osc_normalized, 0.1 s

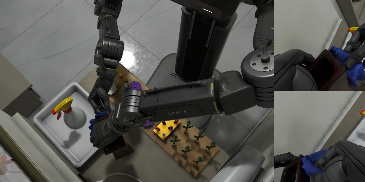R 536 -67 1081, 61 79 -8, 63 -55 -54, 8, tips 11 26 106, 17 47 107, 2 47 107, -11 39 103, -24 40 92. L 577 -17 1090, -5 6 -100, -74 67 8, 55, tips 15 -6 104, 17 -74 105, 3 -73 106, -11 -73 103, -24 -74 92. Base. Camera 687 201 1912, -29 -25 -92, -52 85 -6

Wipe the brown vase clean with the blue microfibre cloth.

[0.009, 0.024, -0.096, 0.000, 0.000, 0.000, 1.00, 0.000, 0.000, 0.000, 0.000, 0.000, 0.000, 0.000, 0.000, 0.000, 0.000, 0.000, 0.000, 0.000, 0.000, 0.000, 0.000, 0.000, 0.000, 0.000, 0.000, 0.000, -0.01, 0.000, 0.000, 0.000, 0.000, 0.000, 0.000, 0.000, 0.000, 0.000, 0.000, 0.000, 0.000, 0.000, 0.000, 0.000, 0.000, 0.000, 0.000]
